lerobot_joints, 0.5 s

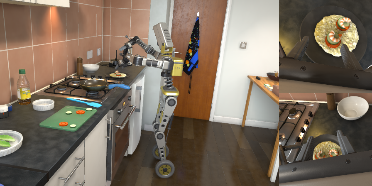R joints 107 68 -73 117 -105 72 40, 505 -257 290, 81 17 -56, 21 -98 0, 52. L joints 97 18 -93 97 -109 48 35, 507 -104 120, 45 -58 -68, -80 -60 -1, 75. Torso joints 485. Base. Camera 451 2432 618, -6 -96 -29, -100 5 6
{"right_j1.pos": 106.6, "right_j2.pos": 68.0, "right_j3.pos": -72.6, "right_j4.pos": 116.7, "right_j5.pos": -104.5, "right_j6.pos": 72.0, "right_j7.pos": 40.1, "right_grip.pos": 48, "left_j1.pos": 96.9, "left_j2.pos": 18.0, "left_j3.pos": -92.6, "left_j4.pos": 96.6, "left_j5.pos": -109.1, "left_j6.pos": 47.8, "left_j7.pos": 35.3, "left_grip.pos": 68, "t1.pos": 484.6, "forward.pos": 0.0, "left.pos": 0.0, "turn_left.pos": 0.0}

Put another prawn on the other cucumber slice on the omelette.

{"right_j1.pos": 106.5, "right_j2.pos": 68.0, "right_j3.pos": -72.7, "right_j4.pos": 116.8, "right_j5.pos": -104.7, "right_j6.pos": 71.9, "right_j7.pos": 40.1, "right_grip.pos": 48, "left_j1.pos": 95.7, "left_j2.pos": 36.2, "left_j3.pos": -90.0, "left_j4.pos": 114.6, "left_j5.pos": -122.6, "left_j6.pos": 47.8, "left_j7.pos": 48.8, "left_grip.pos": 68, "t1.pos": 485.3, "forward.pos": 0.0, "left.pos": 0.0, "turn_left.pos": 0.0}
